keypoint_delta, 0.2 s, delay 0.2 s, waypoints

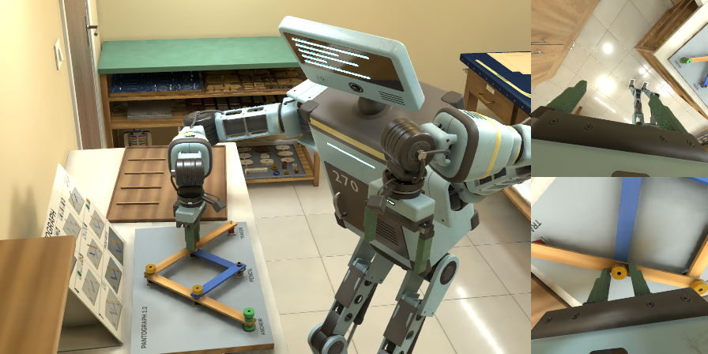R -178 997 1488, 0 100 0, -23 0 -97, 33. L 239 679 994, 0 100 0, -61 0 79, 110. Base. Camera 1067, 1 47 88, 100 -1 0

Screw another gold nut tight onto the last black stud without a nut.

R501501501494499482504499516 L499499500500501500500501500 B500500500
